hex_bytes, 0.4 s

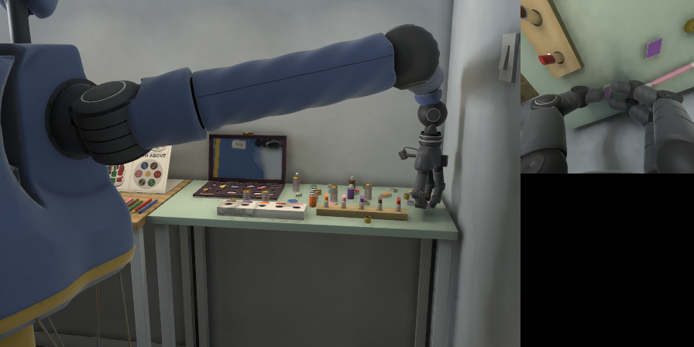R 462 435 1378, 0 100 1, 62 0 78, 6, tips 0 -16 159, 15 13 160, -15 13 161. Base. Camera 459, 0 24 97, 100 1 0

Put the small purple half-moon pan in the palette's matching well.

9917875F27F380856DFFF80080080080080080080080E7FD800800800
